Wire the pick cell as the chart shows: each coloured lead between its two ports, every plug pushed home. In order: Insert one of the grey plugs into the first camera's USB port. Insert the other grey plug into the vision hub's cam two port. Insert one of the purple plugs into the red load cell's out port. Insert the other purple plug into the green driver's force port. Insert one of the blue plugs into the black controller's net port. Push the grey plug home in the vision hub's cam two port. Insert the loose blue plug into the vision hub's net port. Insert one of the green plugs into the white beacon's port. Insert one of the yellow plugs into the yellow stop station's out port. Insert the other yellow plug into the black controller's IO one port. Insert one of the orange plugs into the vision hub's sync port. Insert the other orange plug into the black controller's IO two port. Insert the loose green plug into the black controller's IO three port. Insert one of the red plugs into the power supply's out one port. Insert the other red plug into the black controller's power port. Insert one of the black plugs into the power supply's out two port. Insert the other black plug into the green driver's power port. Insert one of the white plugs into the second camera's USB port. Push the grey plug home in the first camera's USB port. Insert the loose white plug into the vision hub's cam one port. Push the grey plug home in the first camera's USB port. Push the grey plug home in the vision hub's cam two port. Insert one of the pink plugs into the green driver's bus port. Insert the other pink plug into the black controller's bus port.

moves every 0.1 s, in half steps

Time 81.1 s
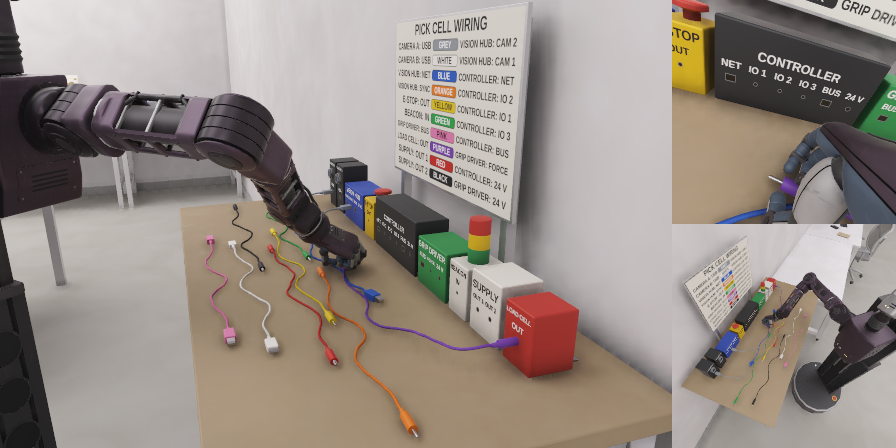C518 R499608509500591541600500500012t515522590i514557592m505537562r492533556l482533550e462529438

R498500472t500499501
R498500472
R498504481t499499501
R499510494
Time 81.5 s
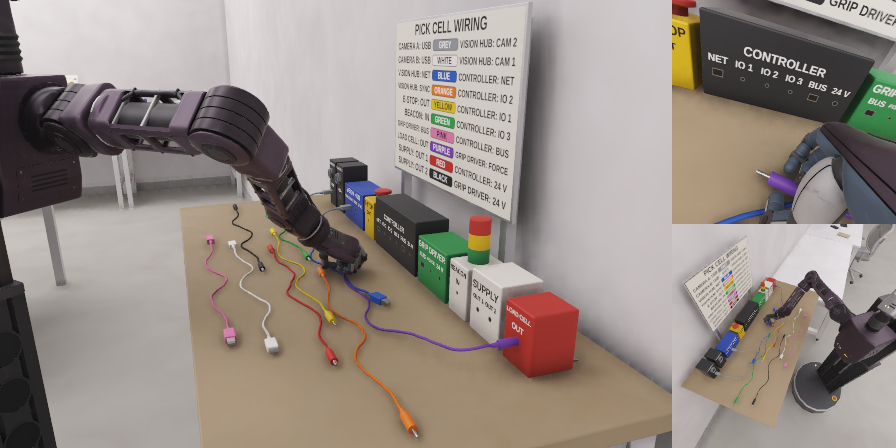C518 R499608505500591541600500500012t516522591i514557592m505537562r492533556l482533550e461527436

Rt498499500
hold
Rt498504501i501495500
Rt498504501
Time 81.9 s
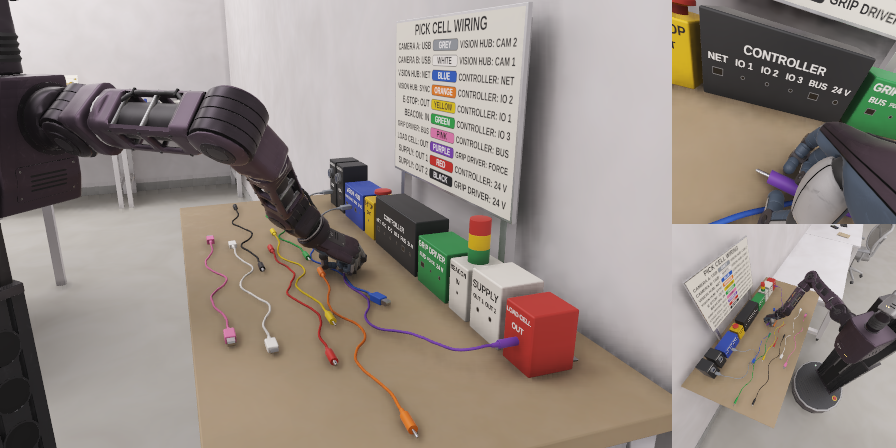C518 R499608505500591541600500500011t517523590i515555592m505537562r492533556l482533550e461527436

Ri501495500
Rt497498501i500495500
Ri500495500
Ri500495500
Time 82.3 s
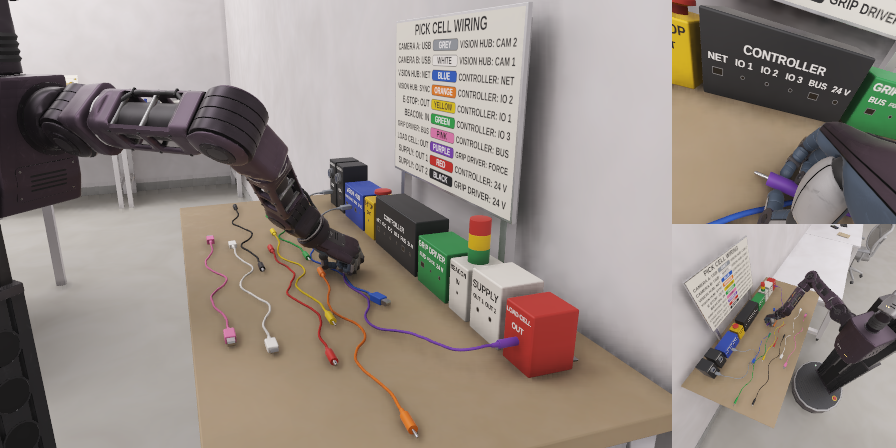C518 R499608505500591541600500500008t517522590i515549592m505537562r492533556l482533550e461527436

Ri501495500
Rt498499501i501495500
Ri501495499
Ri501495499
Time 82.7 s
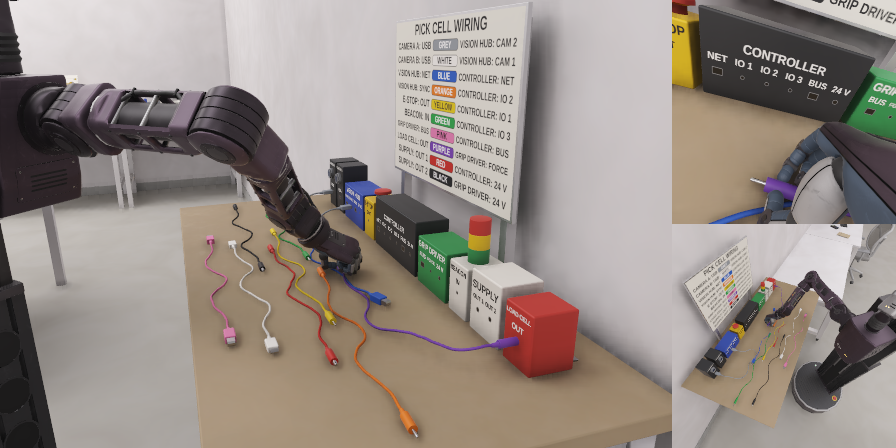C518 R499608505500591541600500500006t517522590i516544592m505537562r492533556l482533550e461527436

Rt498501501i500498499
Rt498505499i501496497m500500499r500501498l501500499
Rt498508498i501493495m500500497r500500497l501500498
Rt498508498
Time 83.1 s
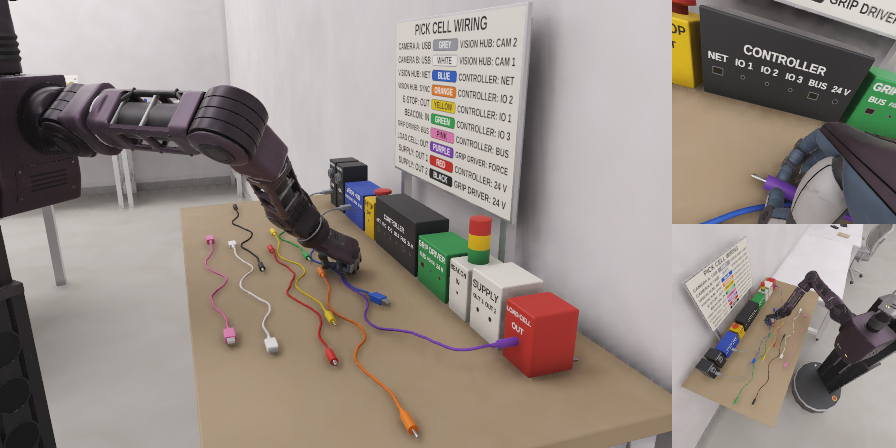C518 R498608505500591541600500500003t517524590i517544592m505537560r492534554l483533549e461527436

Rt498508497i501492495m500500497r500500498l501500498
Ri501491495m500500497r500500498l501500498
Rr500500498
Rm500500497r500500498l500500498
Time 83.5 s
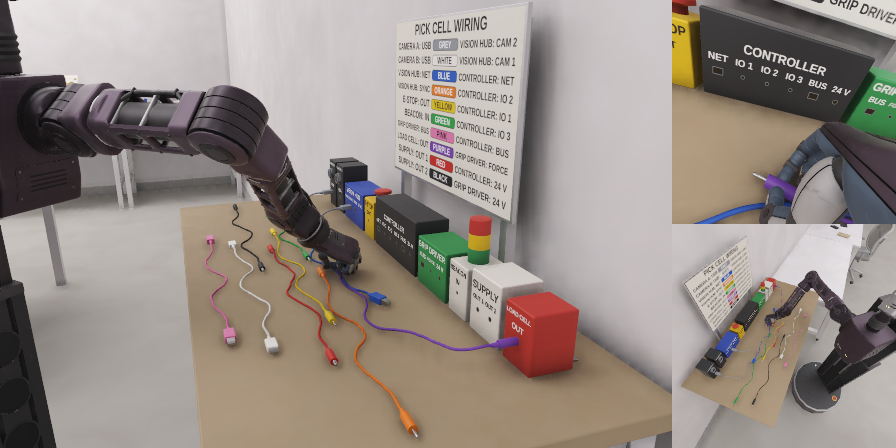C518 R499608505500591541600500500002t517525590i516544592m506537557r492534551l483533547e461527436

hold
R500502500t498509496i502489493m500500498r499500498l500500498
R506482493t499511495i503488492m500500498r499500498
R510456482498502501500
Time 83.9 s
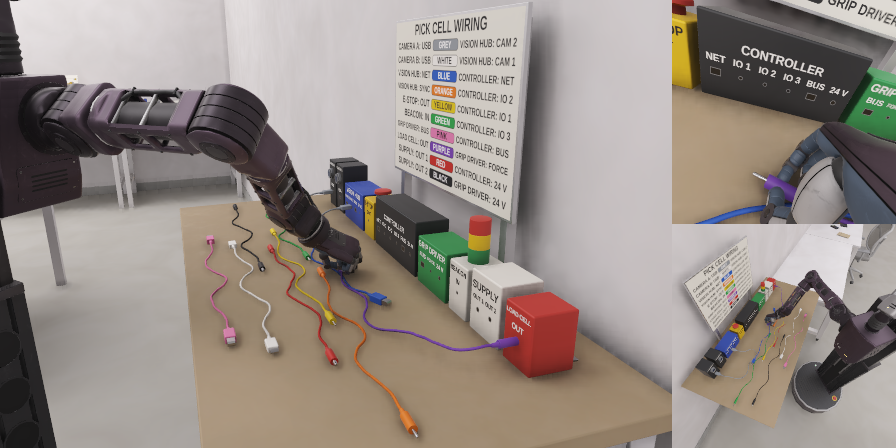C518 R499607504500591541600500500002t517525591i516544592m506537554r492533549l483533545e460526436

R517430464500510500500i503487492m500501498r500501498l500501499
R520422447500520500500
R524436437500536500500
R525454434500550500500
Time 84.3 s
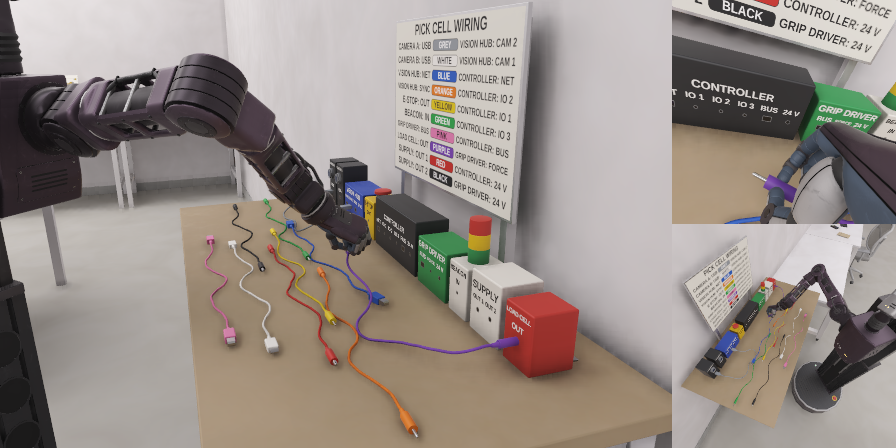C518 R504594493506591540599500483003t517525591i516544592m506538553r492534548l482534544e455517430

R523472435500558500500
R524480432499560498500
R522492433499560498500
R524500432500558500500
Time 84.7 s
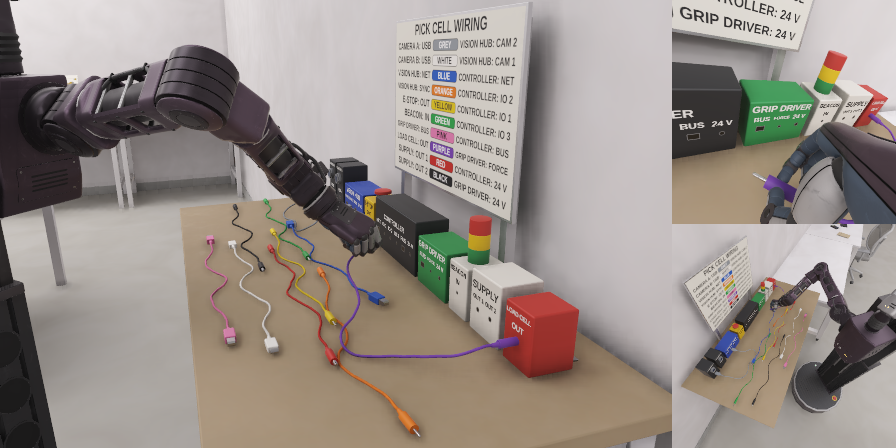C518 R509591480522591535585500447003t517525591i516544593m506538552r492534548l482534544e453514428

R524512432500558500500
R523518435498558501500
R518520448498548501500
R513516461498536501500
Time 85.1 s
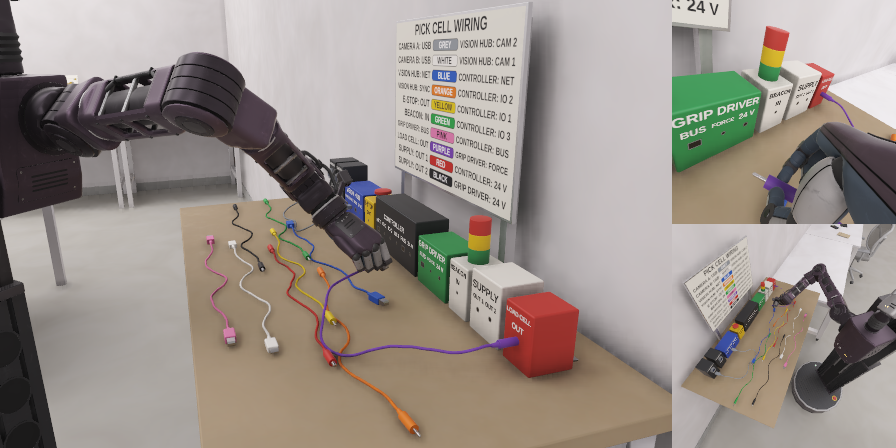C518 R514594468532591526562501421003t517525591i516544593m506538552r492534548l482534544e454516429

R508510479499520498500
R501504493
hold
R498498501498500501500
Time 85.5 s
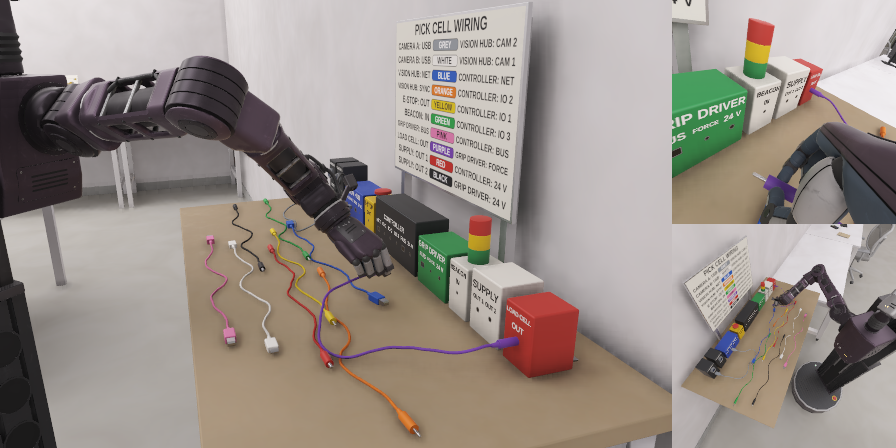C518 R514595466534591523557500418003t517525591i516544593m506538552r492534548l482534544e455517429

hold
hold
hold
B503501497
B511506490
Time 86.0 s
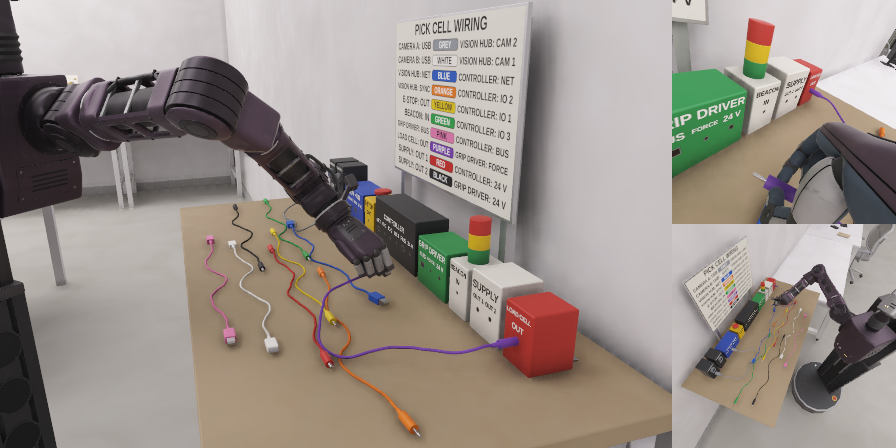C518 R514595466533591523557500418003t517525591i516544593m506538552r492534548l482534544e455517430

B524512478
B537517467
B548521458
B555525452
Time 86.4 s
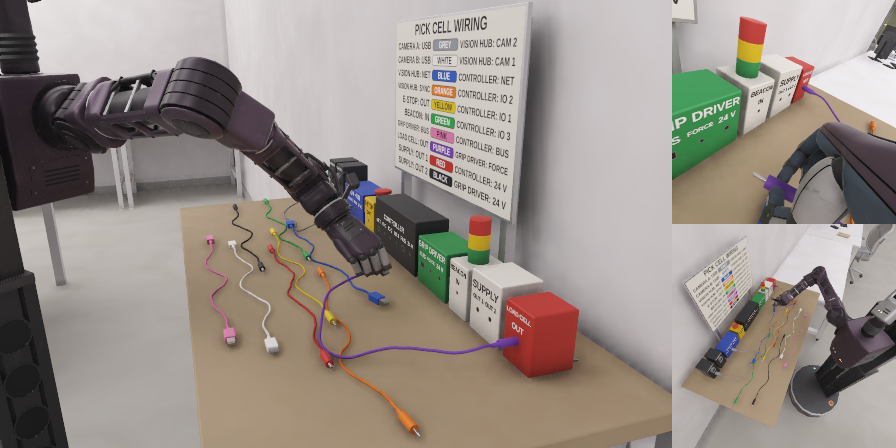C518 R514595467535591520550500413003t517525591i516544593m506538552r492534548l482534544e452517436

B559526448
B560526447
B558525449
B550523455
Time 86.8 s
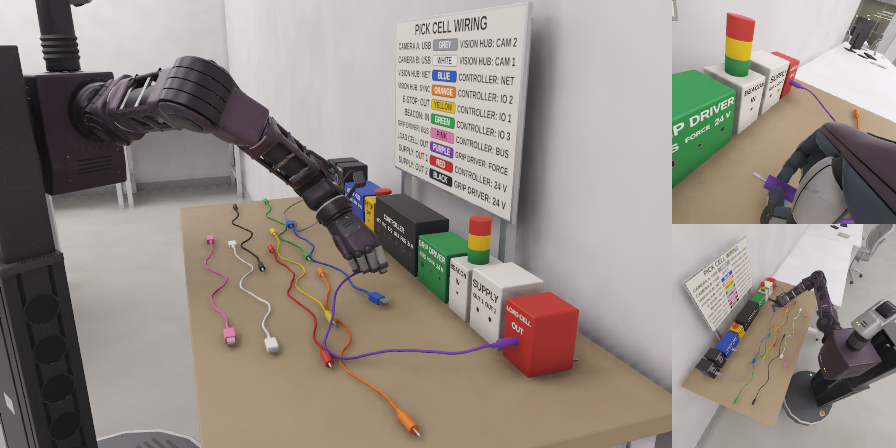C518 R514595469538591514536500407003t517525591i516544593m506538552r492534548l482534544e448517447

B540518464
B530513473
B517508485
hold
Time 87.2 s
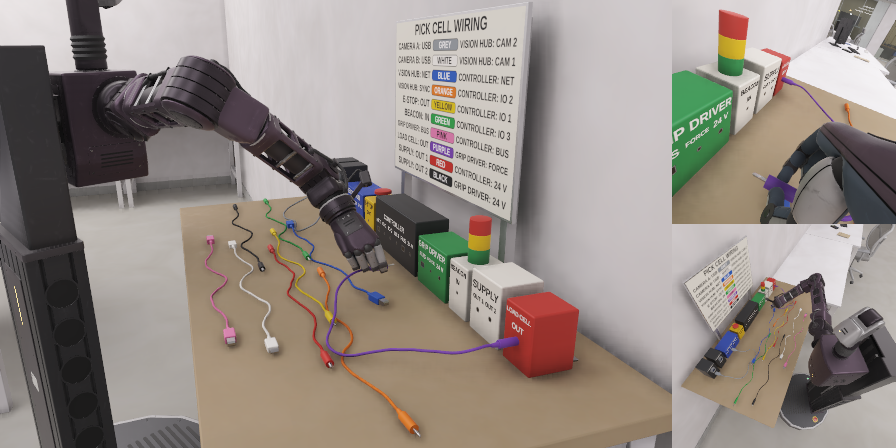C518 R515595470538592511528500404003t517525591i516544593m506538552r492534548l482534544e447517454

hold
hold
hold
hold
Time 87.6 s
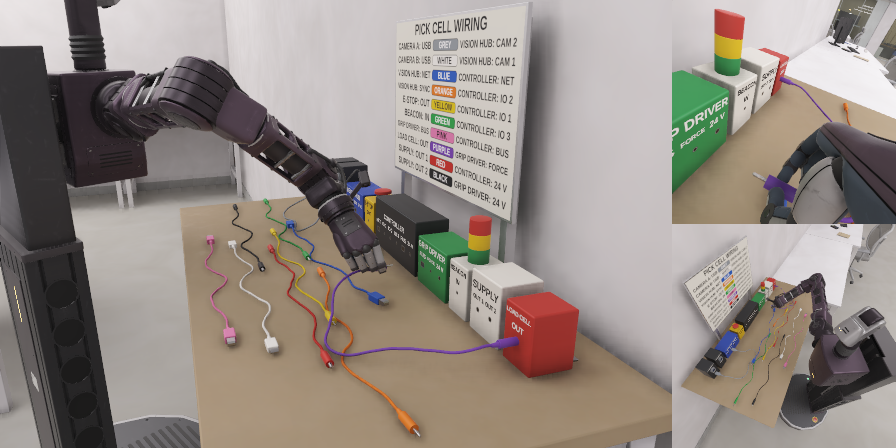C518 R514595470539592511528500404003t517525591i516544593m506538552r492534548l482534544e447517454

R513504505
R527510506499500503500
R545516508
R553520511498500505500
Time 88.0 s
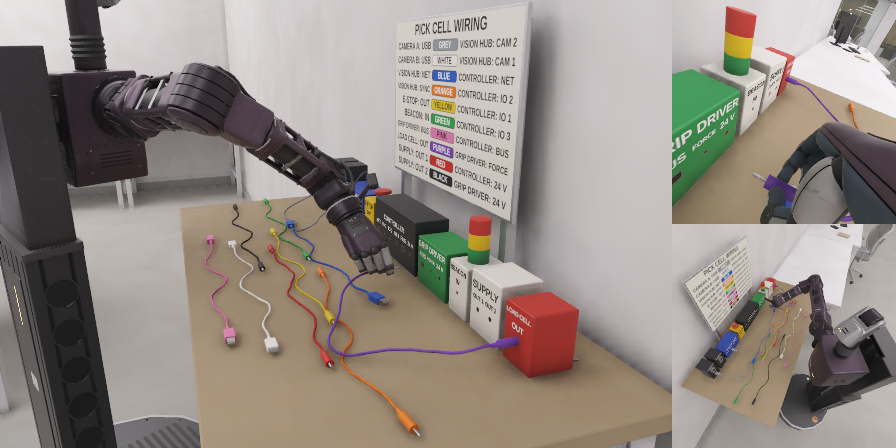C518 R519597470537592511528500404003t517525591i516544593m506538552r492534548l482534544e449520455

R550516513
R535512510499500503500
R518506505
hold
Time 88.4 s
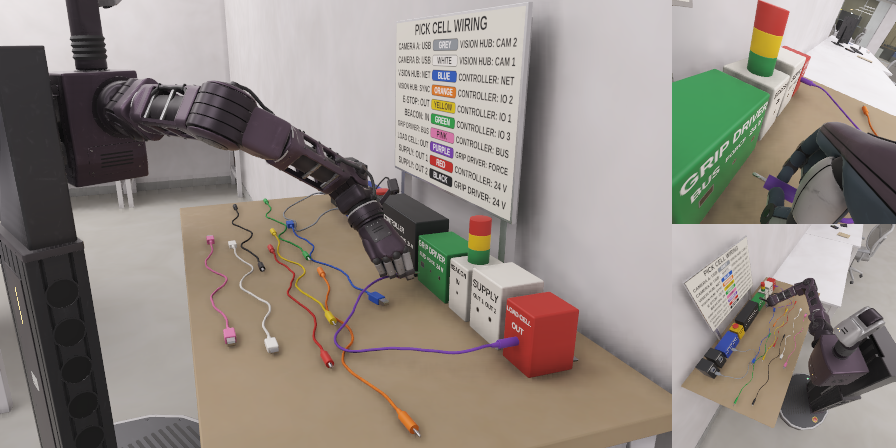C518 R526600472535593511528500404003t517525591i516544593m506538552r492534548l482534544e454526458

R500498500
hold
hold
R506498504
R513498505
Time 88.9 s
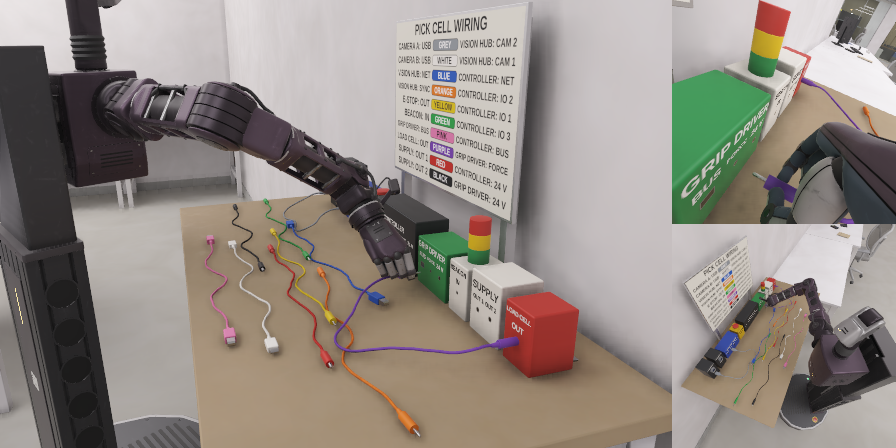C518 R527600472536593511528500404003t517525591i516544593m506538552r492534548l482534544e454526459

R518498505500498500500
R518500505
R513498505
R509498505
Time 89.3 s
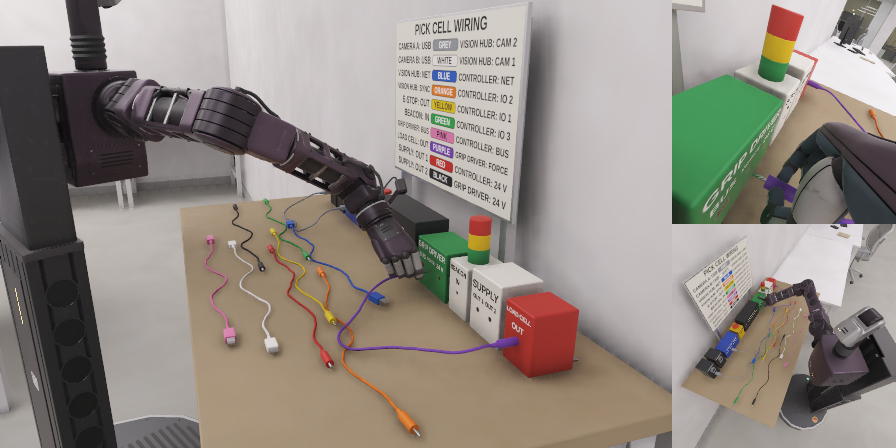C518 R530600473535593511529500404003t517525591i516544593m506538552r492534548l482534544e456528460

R506498504
R506500504
R506498504
R506498504
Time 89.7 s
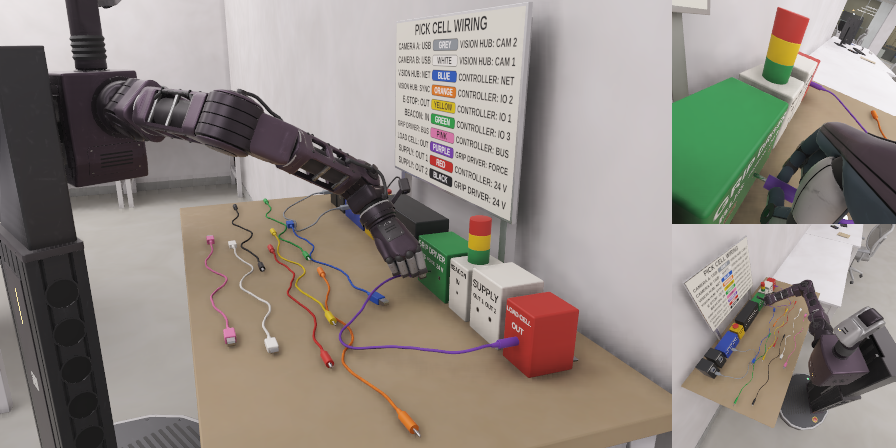C518 R532600473536593511529500404003t517525591i516544593m506538552r492534548l482534544e456529461

hold
hold
hold
R502500505t500513493i503486490r500501499l500501499
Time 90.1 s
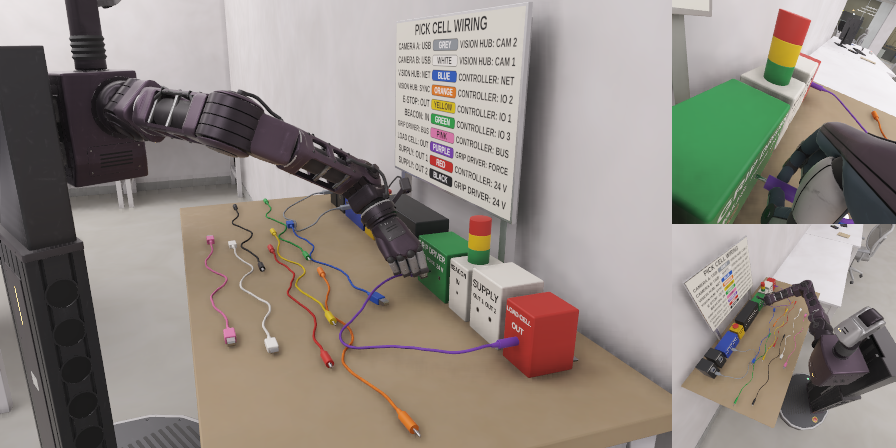C518 R532599473536593511529500404003t516525591i516544593m506538552r492534548l482534544e457529461

R503500507499502498500t500514493i503485489
R506500508
R507500510500504500500r500501500l500501500
R508500512i503485489
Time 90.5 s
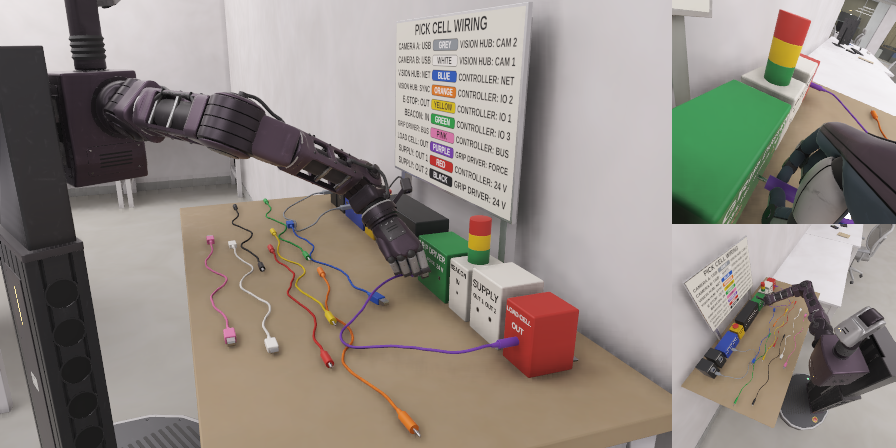C518 R533600473536593510528500404002t516526591i516544593m506538552r492535547l482535543e457530461

R508500512500502500500
R505500511
hold
R504500509500500500500
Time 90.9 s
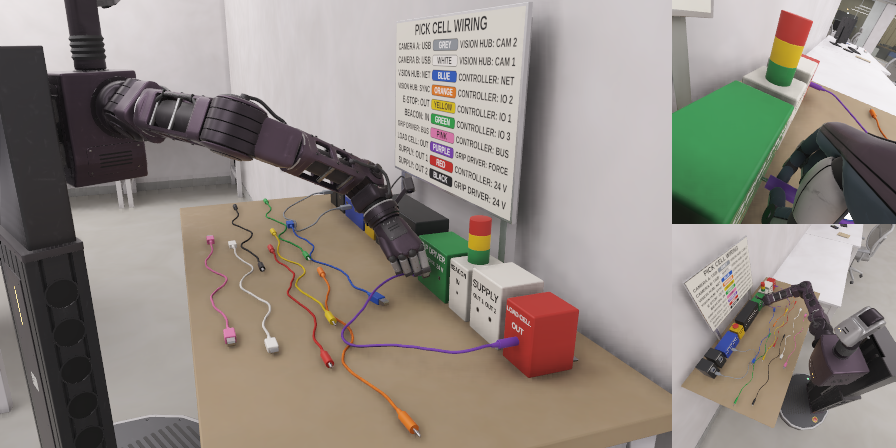C518 R533600474536593510526500404002t516526591i516544593m506538552r492536547l482535543e458531462

hold
hold
R501500508500496500500t502519489i505481484
R499500507t502515492i504484488
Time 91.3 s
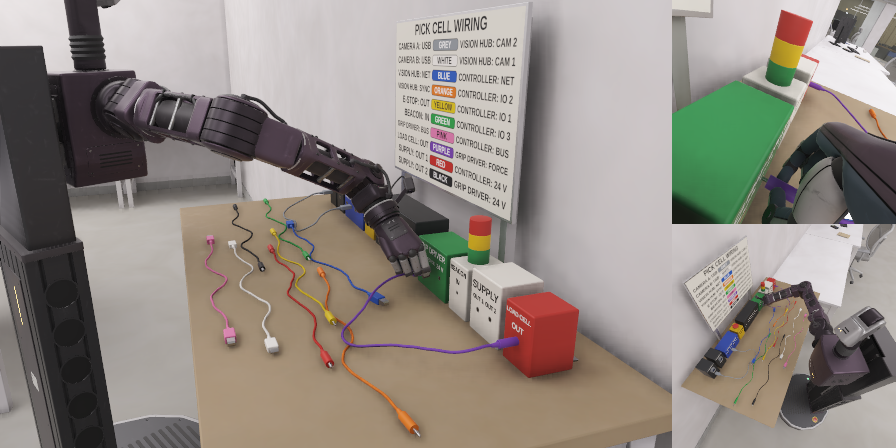C518 R533600474536593510526500404002t516526591i516544593m506538552r492536547l482535543e458531462

R499500507500496500500t500505498i501494497
Rt500499500i500501500
Rt500496500i500503500
Rt500494501i500504500
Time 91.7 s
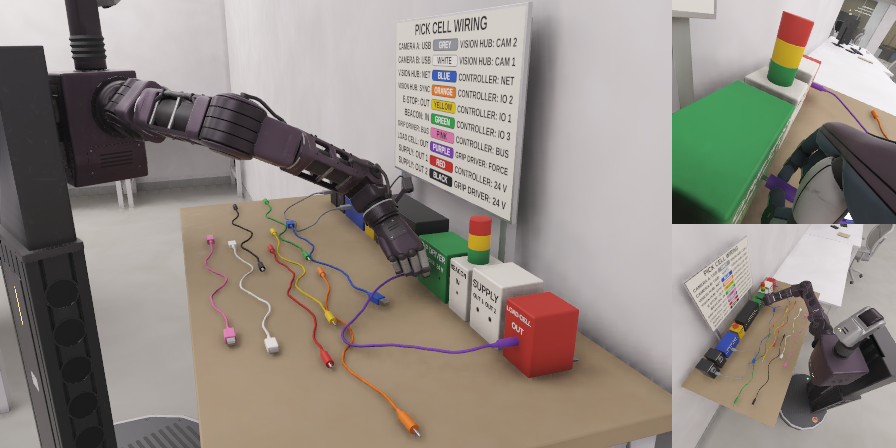C518 R533599474536593510528500404005t516525591i515547593m506538552r492536547l482535543e458530462

Rt499495500i499509499m500499504r500500501l500498502
Rt499501500i499509498m500498506r500498505l500499502
Rt499504499i499506498m500499506r500499504l500498504
Rt499505499i500500499m500500505
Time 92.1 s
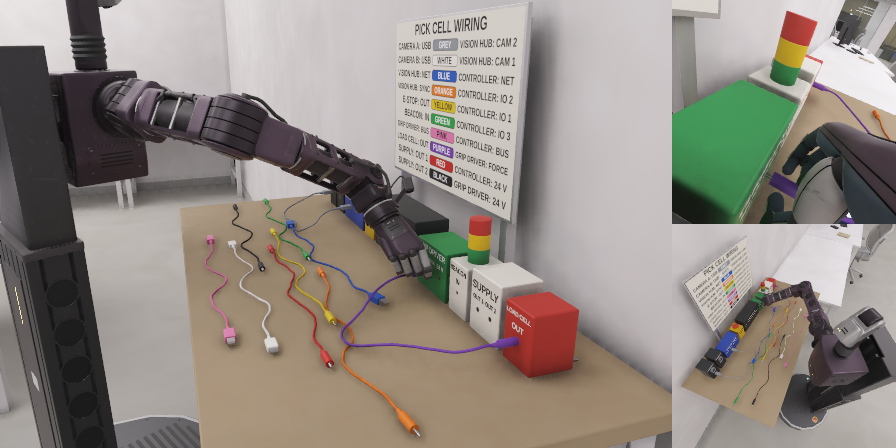C518 R533600475536593510528500404011t515522591i514556592m506536558r492534551l482534545e458531462

R491498500m500500504r500500502
R483500497501500497500l501500501
R478500495r500500502l501500501
R478500495501500497500l500500501
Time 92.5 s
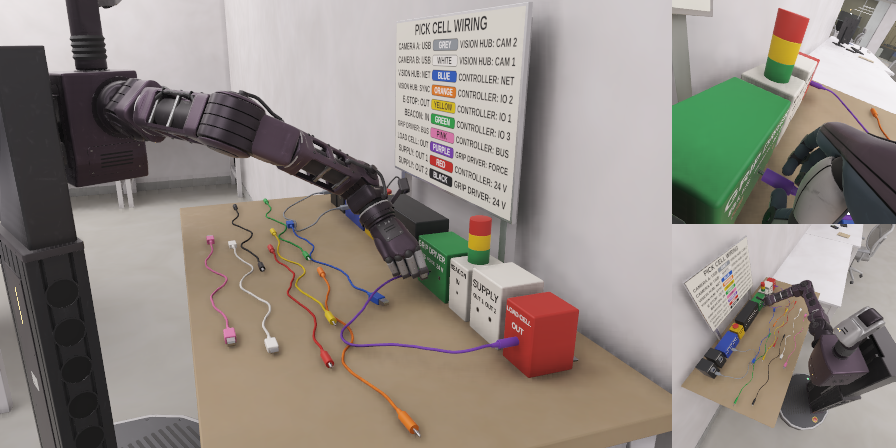C518 R531600474537592511528500404007t514525590i515554591m506536562r492534553l482533548e456529461

R479500496501500497500r500500502l500500501
R479502496501500497500l500500501
Rl500500501
R493498499l500500501
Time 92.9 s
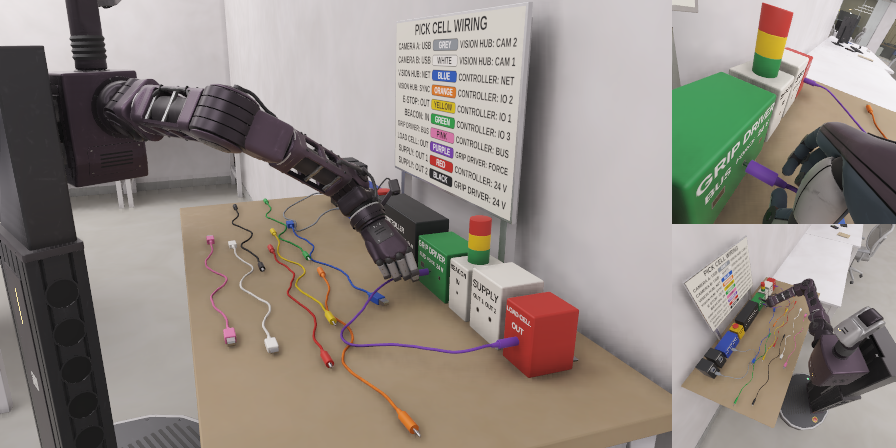C518 R528600473539591511528500404007t514526590i515554591m506536562r492534555l482533549e455527459

Rl500500501
Rt500504500i500495500
hold
hold
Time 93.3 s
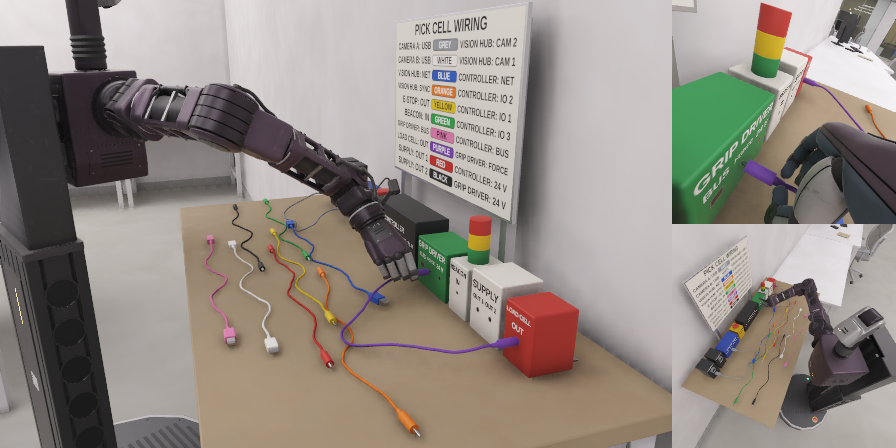C518 R528600473539592511528500404002t514529590i515550592m506536562r492534555l482533550e455527459

Ri500497500
Rt500502500
hold
Rt501503499i501495498
Rt500501500i500499500
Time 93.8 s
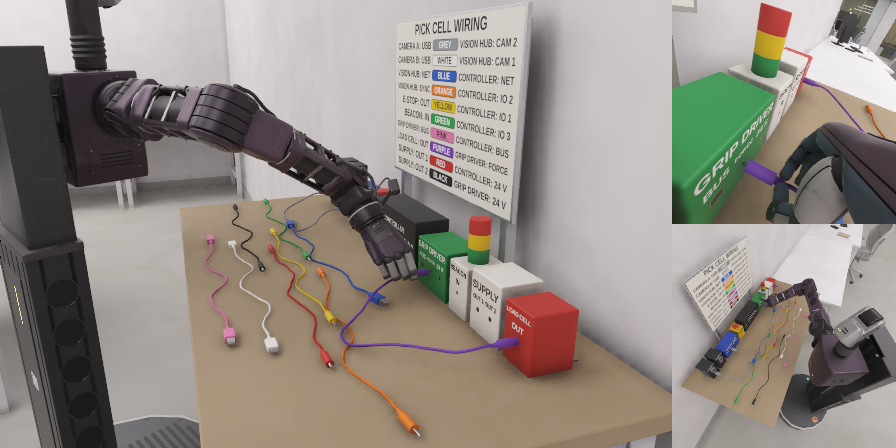C518 R528600473539592511528500404000t514531590i515547591m506536562r492534555l482533550e455527459

Rt501503498i501496498
R502500504m500500498r500500498l501500498
R507500506
R510500507t500504499i500496499m500500497r500500498
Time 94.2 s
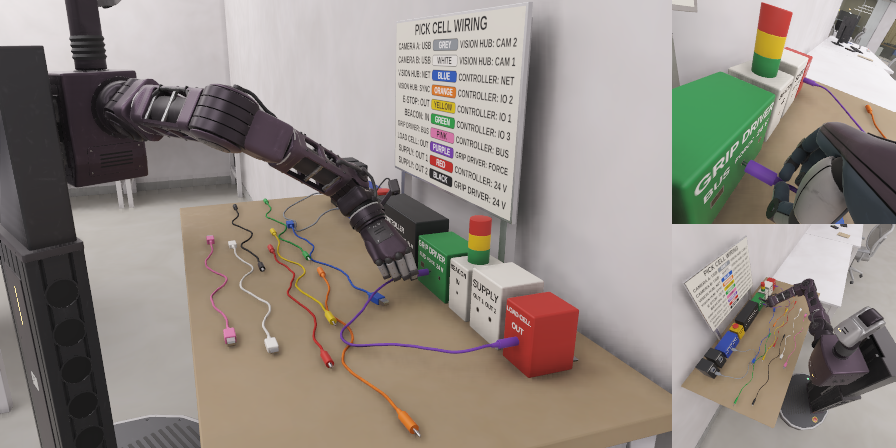C518 R528600473538592511528500404000t515531589i516546591m506536560r492534554l482533548e455527459

R510500508t501505498i501495498m500500497r500500498l500500498
R512500508r500500498
R516500510m500500497r500500498l500500498
R518500511t501503499i501496498r500500498l500500498
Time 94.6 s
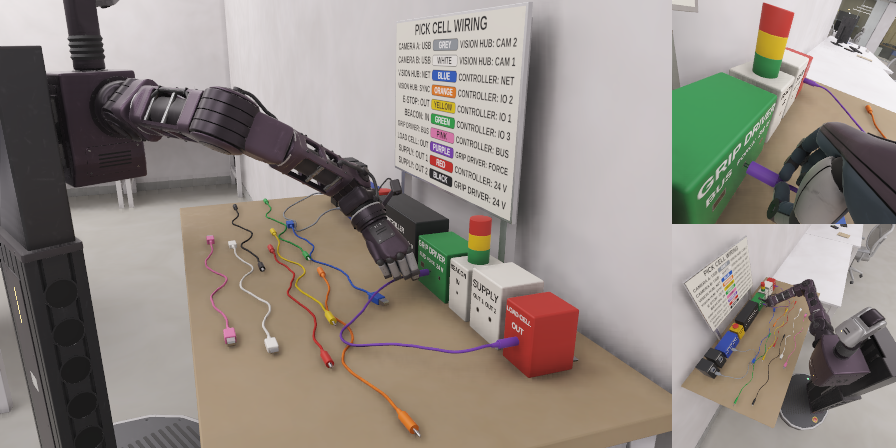C518 R528600473538592511527500404000t514531590i516547591m506536557r492534551l482533546e455528460

R519500513t501502499i500497498r500500498l500501498
R522500514i500497499m500501499r499501498l500501499
R524502514
Rt501504498i501495498
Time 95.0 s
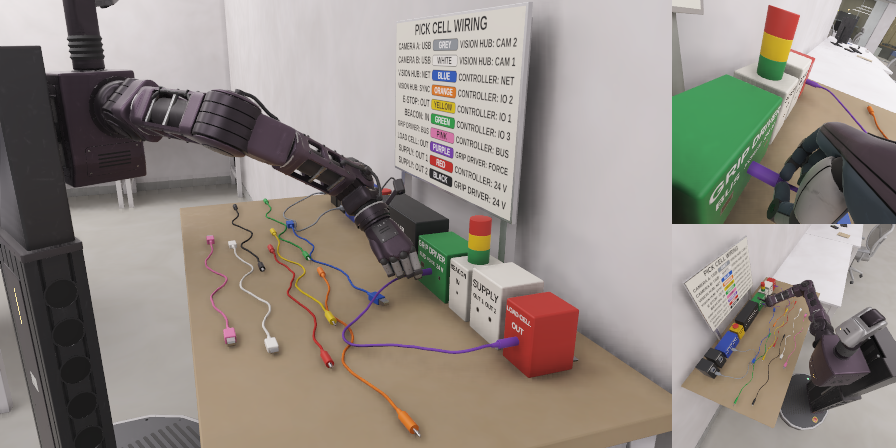C518 R530600474538592511527500404000t514531589i516547591m506537555r491535549l482534545e456529461

R517502512t501506498i501493498m500501499r500501499l500501499
Rt501507497i501493497m500501498
Rr500501498
Rl500500499
R514502511
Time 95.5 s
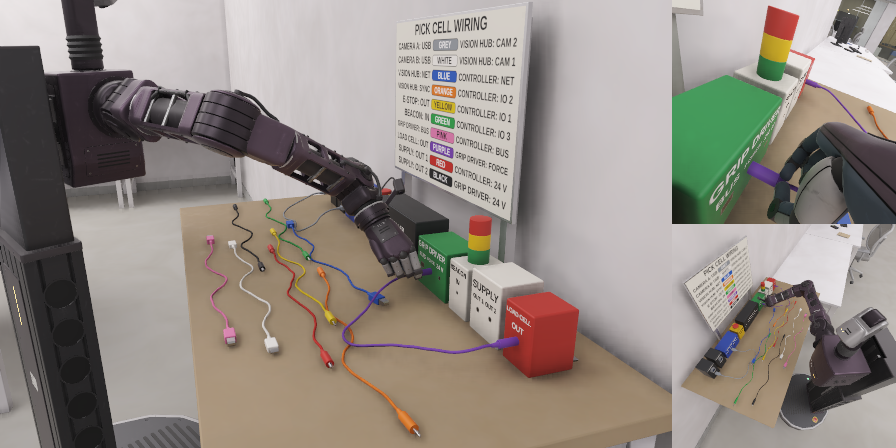C518 R530600474539592511527500404000t514532589i516547591m506538553r491536547l482535543e456529461

R510500508t501506498
R504500505
R499498503
R498498501t501503499i501497499
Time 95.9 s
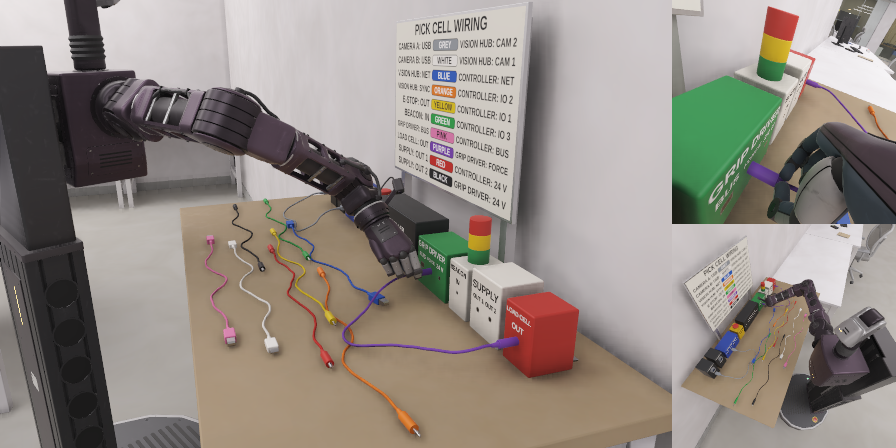C518 R530600474539592511528500404000t514532590i515547591m506538553r491536547l481535543e456528460

Rt500500499i500500499
Rt500498500i500502500
Rt500495500i500504500
Rt500493501i499507500m500499502r500500501l500500501
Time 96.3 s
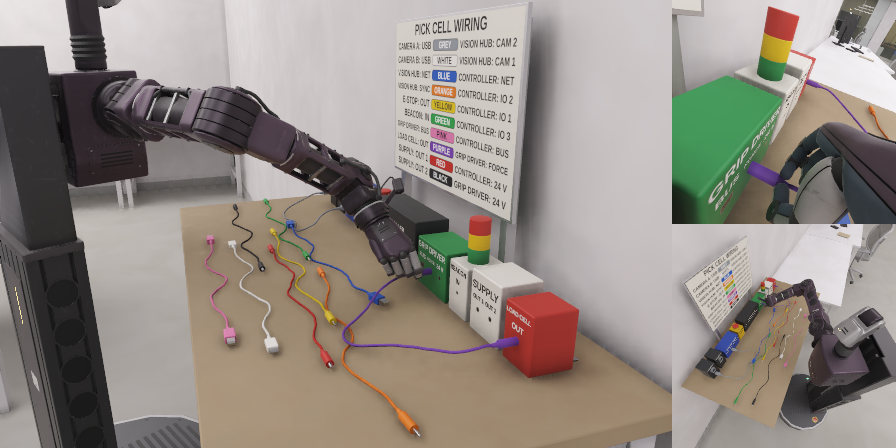C518 R530600474539592511528500404002t514529590i516550591m506538553r491536547l481535543e456528460

Ri499507501m500499505r500497503l501498502
Ri499504501m500498506r500498505l501499504
Rm500499506r500499503l500499503
R494490501r500500502l500500502
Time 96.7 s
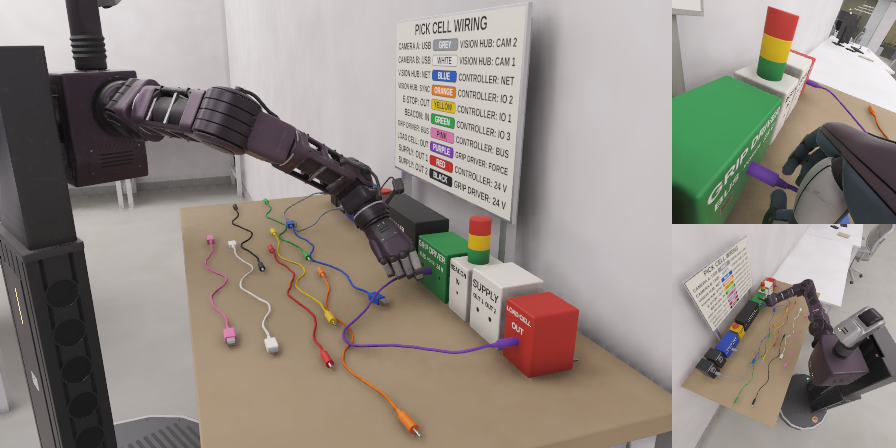C518 R530600474539592511528500404008t514525590i514555592m506536560r492534551l482533547e455528460

R488476499m499501503r500500502l500500501
R481456497l500500501
R473442494r500500502l500500501
R473438493r500500502l500500501
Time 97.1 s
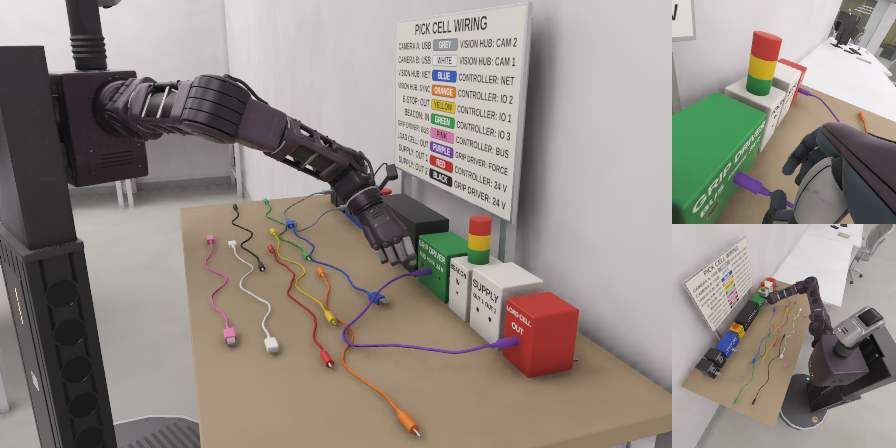C518 R526591473539592511528500404009t514524590i514555592m505537562r492534553l481533548e452523457

R478448495l501500501
R486466498r500500502l501500501
R494484501500500500500l500500501
Rl500500501
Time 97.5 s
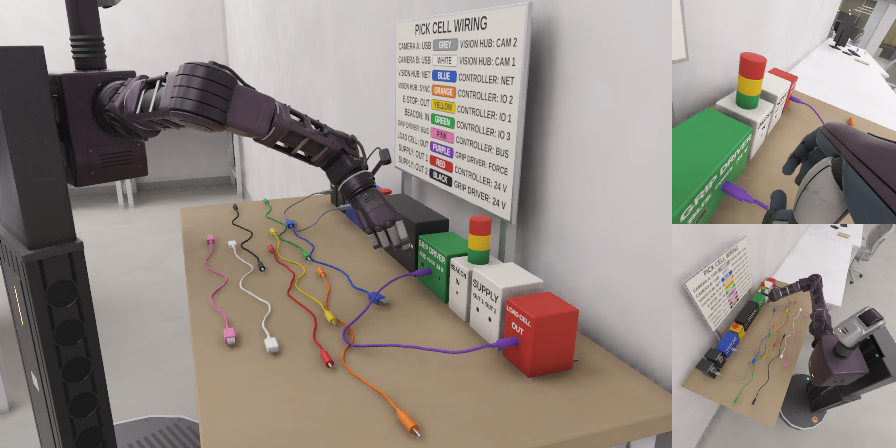C518 R523586472539592511528500404009t514524590i514555592m505537562r492534556l482533549e449519455

Rl500500501
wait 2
Rt500498503i499503504
Rt501488511i498514512
Rt500476514i498526512
Rt501472510i500526507
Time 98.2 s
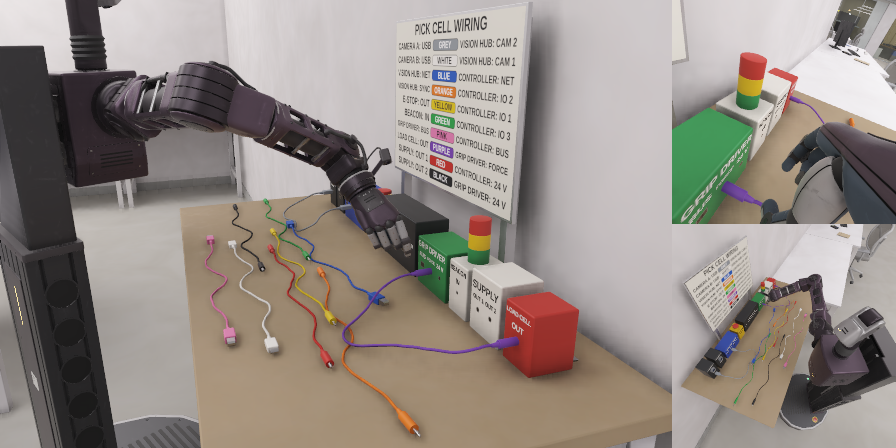C518 R524586472539591511528500404027t515513601i512570604m505537562r492534556l482533550e449519455

Rt499476502i501519500
Rt498487499
hold
hold
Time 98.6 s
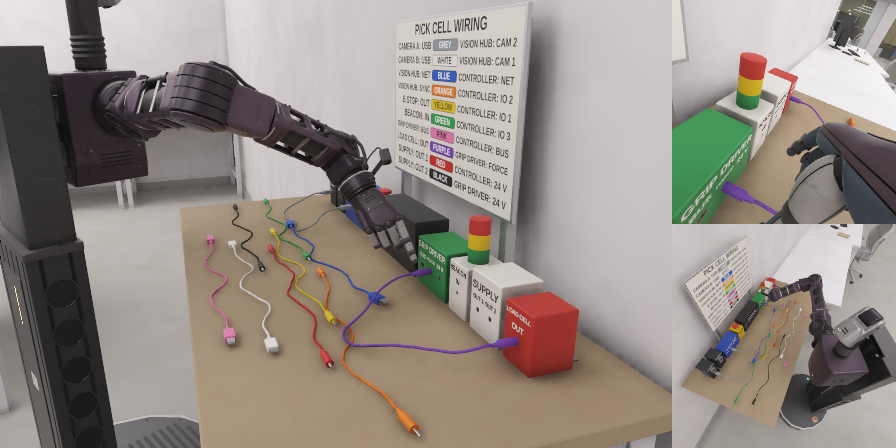C518 R524586472539591511528500404060t513490603i513588604m505537562r492534556l482533550e449519455

hold
hold
Rt500499500 B493499500
B480497500
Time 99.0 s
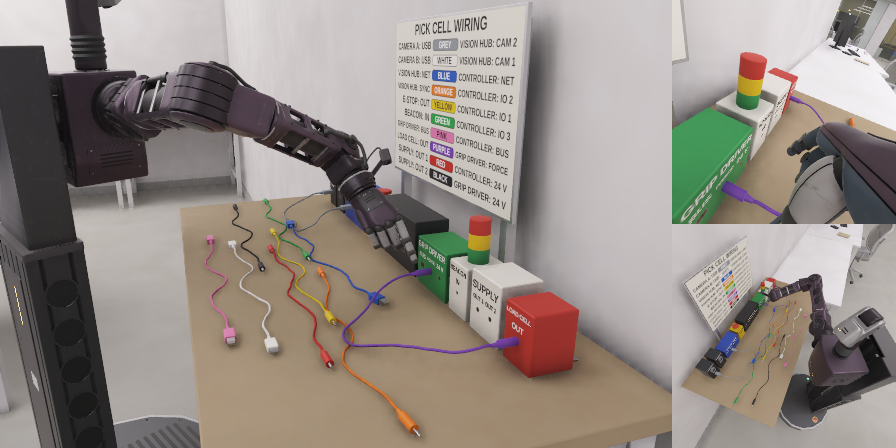C518 R523586472539592511528500404060t513490603i513589604m505537562r492534556l482533550e448519454

B463494500
B452492501
B447491501
B449491501
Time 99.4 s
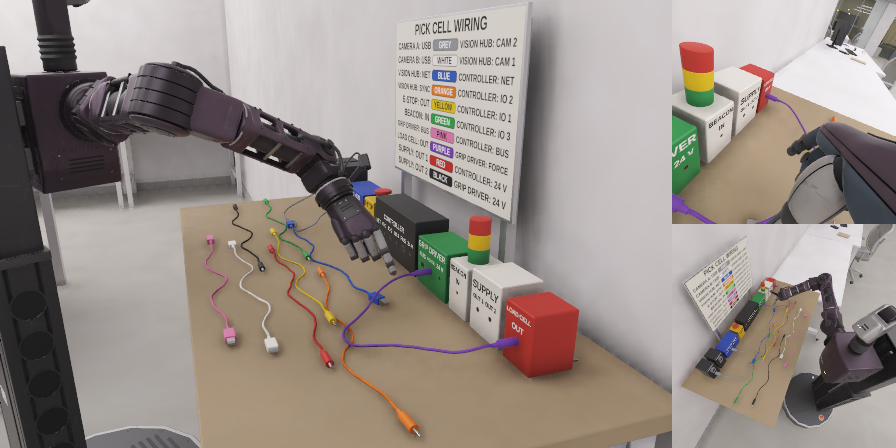C518 R511585457539591511528500404061t513489603i513589604m505537562r492534556l482533550e437518440

B458493500
B473495500
hold
hold
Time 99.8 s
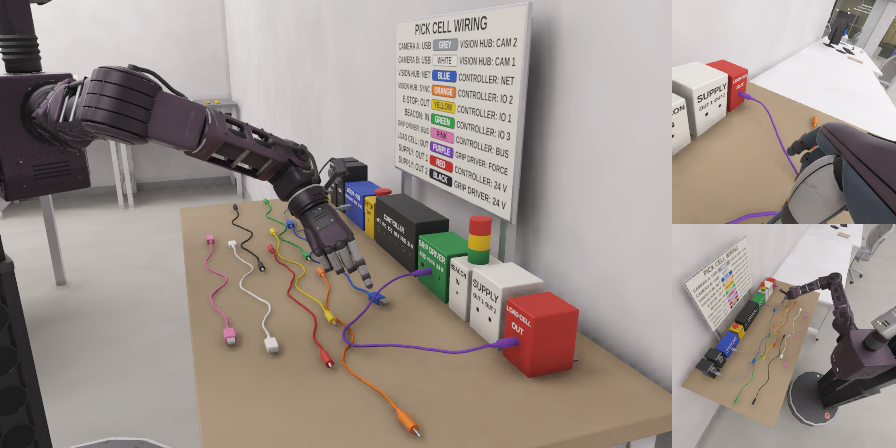C518 R503585447539591512528500404061t513489603i513589604m505537562r492534556l482533550e429519431

hold
hold
hold
hold
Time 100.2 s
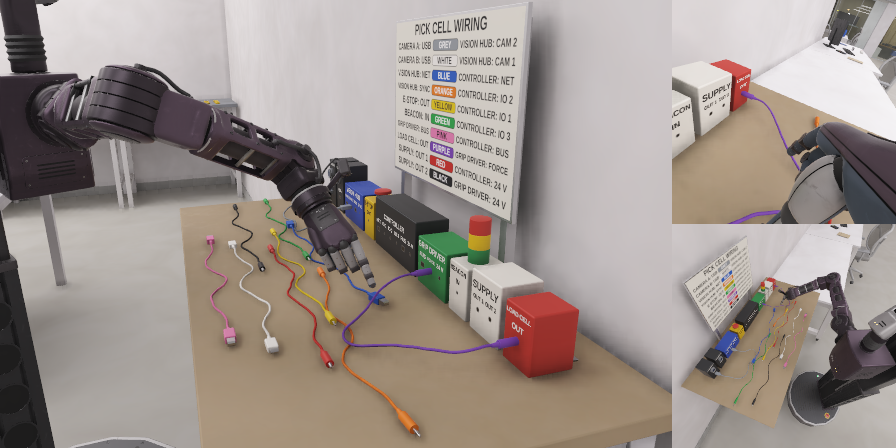C518 R504586448539591511528500404061t513489603i513589604m505537562r492534556l482533550e429519431

hold
hold
hold
R500496509498488505500t500505501i499493501
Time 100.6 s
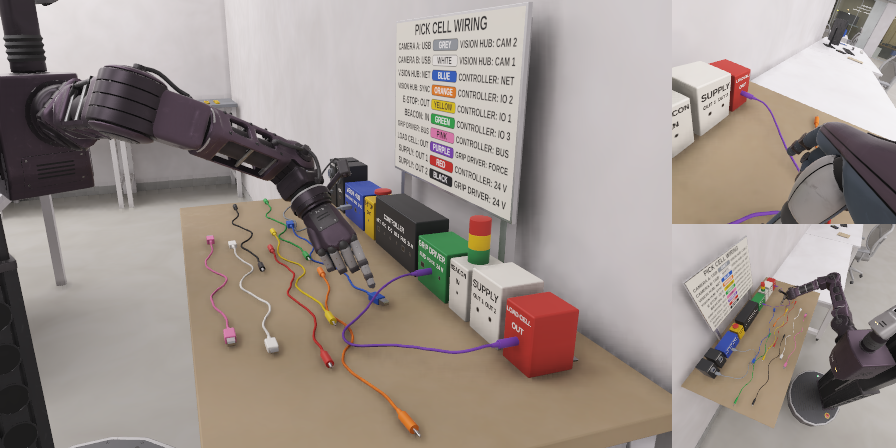C518 R504586448539592511528500404061t513489603i513589604m505537562r492534556l482533550e429519431

R502492514495474513500t500512501i499483501
R504488523490460522500t500513501i500484501
R505486526487452525500t500511500i500486500
R505486531484448527500t500509499i500487500
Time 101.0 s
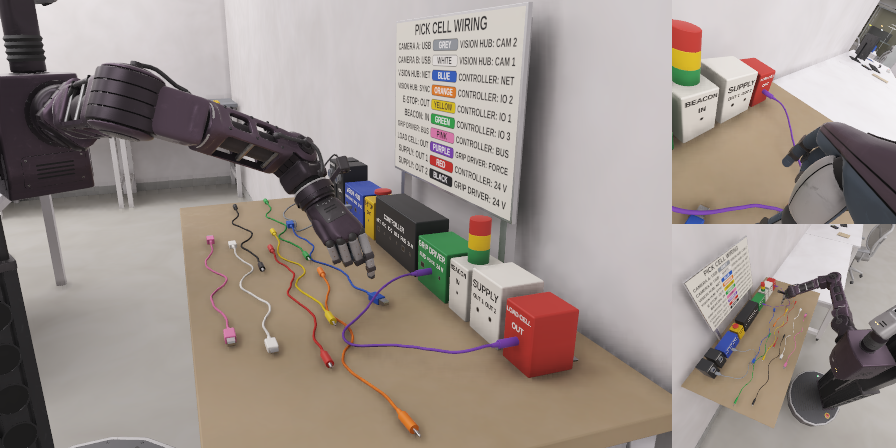C518 R505584452524596514549500413039t513503605i513571605m505537562r492534556l482533550e429518431

R506488532480446524500t500511500i500488500
R504490533479444522500t500512500i500495500
R504492533477444521500t500511500i500496500
R504496533476446520500t500501500i500497500
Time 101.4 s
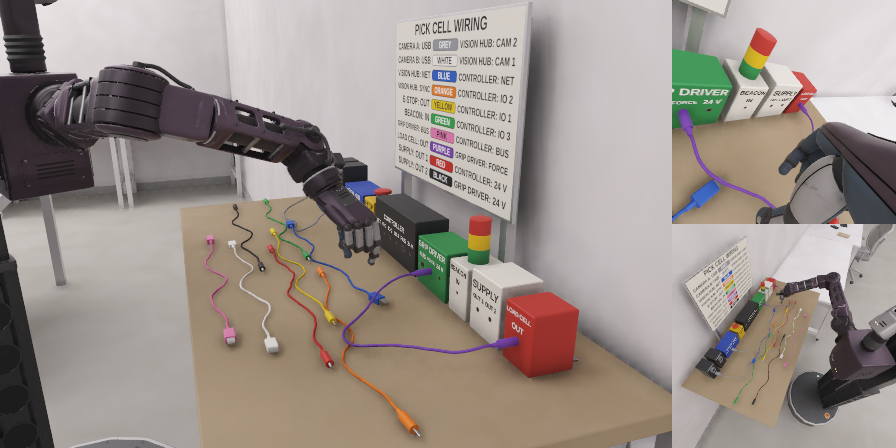C518 R505582457505600506577500436021t513515605i513561605m505537562r492534556l482533550e431519432

R503500536475446518500t501511498i502484497m500500499r500500498l501500499
R503504536473446514500t500503499i500497499m501500500r500500499l501500500
R502506534470446511500t501518496i502486496m500500499r500500498l500500499
R502510534469446509500t499499501i499507502m500500501r500500501l500500501
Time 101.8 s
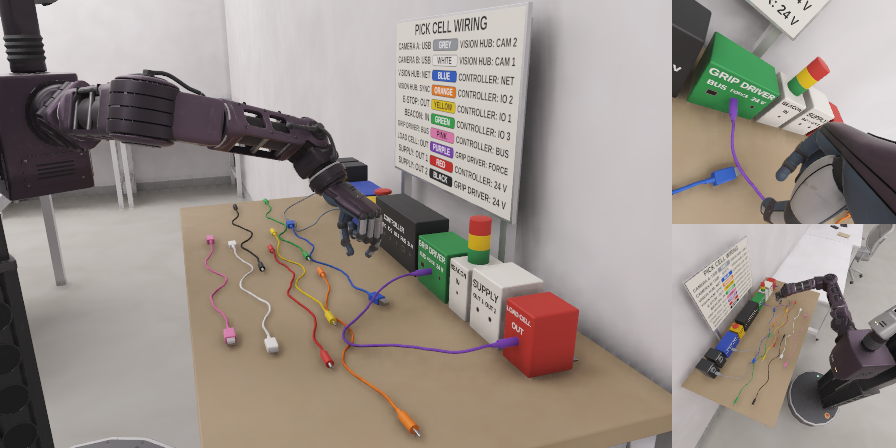C518 R506583463496599488594500467008t513523603i514552603m505537562r492534555l482533549e434521434

R499514536468444508500
R499518536469444503500
R499520536470446501500
R498522534471446498500
